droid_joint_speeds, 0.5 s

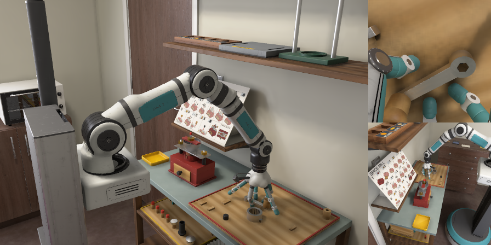R joints 4 62 79 0 39 -22, 673 -40 24, 0 -1 -100, 95 32 0, 47, tips 0 -32 147, 111 -36 131, 19 25 146, -18 25 147, -111 -36 131. Torso joints 811. Camera -193 -948 818, 46 82 -34, 87 -49 0

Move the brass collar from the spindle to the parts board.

[0.00, -0.12, 0.06, 0.00, 0.05, 0.00, 0.70, 0.000, 0.000, 0.000, 0.003, 0.000, -0.002, 0.000, 0.000, 0.000, 0.000, 0.000, 0.000, -0.004, -0.001, -0.004, 0.000]
